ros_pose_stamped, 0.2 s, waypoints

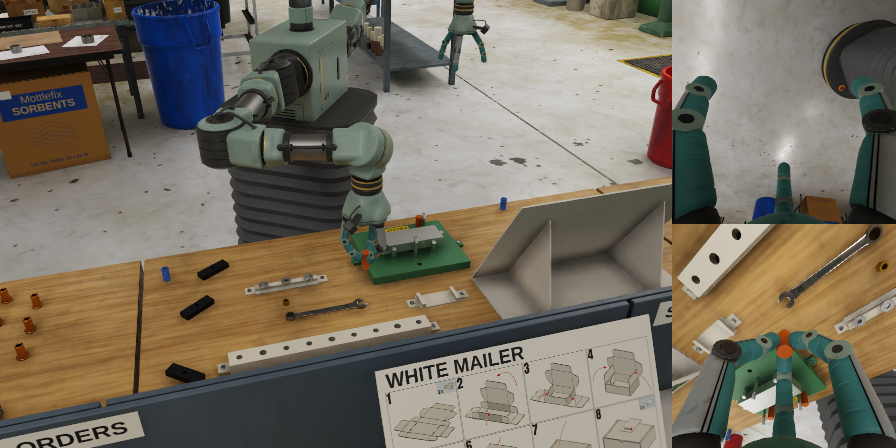R 377 -536 117, -1 0 -100, -85 53 1, 12, tips 0 -13 146, 12 7 147, -13 8 146. L 375 475 235, 0 0 -100, 0 -100 0, 142, tips 0 82 147, 71 -41 147, -71 -41 147. Base. Camera 684 -1477 788, -31 80 -52, 94 35 -3
right_pose: {position: {x: 0.3773, y: -0.5359, z: 0.1165}, orientation: {x: 0.487, y: -0.874, z: -0.003, w: 0.005}}
right_gripper: {position: 0.0125}
right_thumb: {thumb_x: 0.0000, thumb_y: -0.0134, thumb_z: 0.1462}
right_index: {index_x: 0.0124, index_y: 0.0070, index_z: 0.1466}
right_middle: {middle_x: -0.0129, middle_y: 0.0078, middle_z: 0.1458}
left_pose: {position: {x: 0.3753, y: 0.4752, z: 0.2350}, orientation: {x: -1.000, y: 0.000, z: 0.001, w: 0.000}}
left_gripper: {position: 0.1421}
left_thumb: {thumb_x: 0.0000, thumb_y: 0.0820, thumb_z: 0.1466}
left_index: {index_x: 0.0711, index_y: -0.0410, index_z: 0.1465}
left_middle: {middle_x: -0.0711, middle_y: -0.0410, middle_z: 0.1465}
base: {forward: 0.0000, left: 0.0000, turn_left: 0.000}

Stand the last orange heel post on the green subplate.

right_pose: {position: {x: 0.4130, y: -0.4787, z: 0.1221}, orientation: {x: 0.421, y: -0.907, z: -0.003, w: 0.005}}
right_gripper: {position: 0.0002}
right_thumb: {thumb_x: 0.0000, thumb_y: -0.0027, thumb_z: 0.1411}
right_index: {index_x: -0.0016, index_y: -0.0016, index_z: 0.1387}
right_middle: {middle_x: -0.0002, middle_y: 0.0008, middle_z: 0.1390}
left_pose: {position: {x: 0.3753, y: 0.4750, z: 0.2350}, orientation: {x: -1.000, y: 0.000, z: 0.001, w: 0.000}}
base: {forward: -0.0001, left: 0.0001, turn_left: 0.000}
